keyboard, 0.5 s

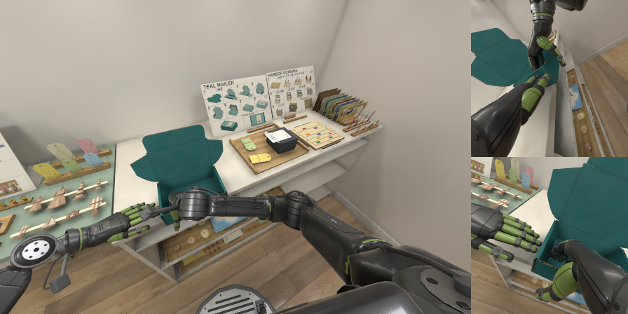R -214 529 259, -30 94 -15, -42 1 91, 74, tips 15 3 125, 18 91 125, 4 92 126, -13 91 121, -27 89 109. L -336 563 209, 21 96 19, -69 28 -66, 29, tips 55 -104 74, 27 -143 96, 3 -152 104, -18 -145 97, -40 -123 85. Base. Camera 1404, 0 69 73, 100 0 0

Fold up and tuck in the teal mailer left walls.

R> a16 f4 s9 i1 l1 x1 index 2 0 -1 L> s1 middle 2 -1 -1
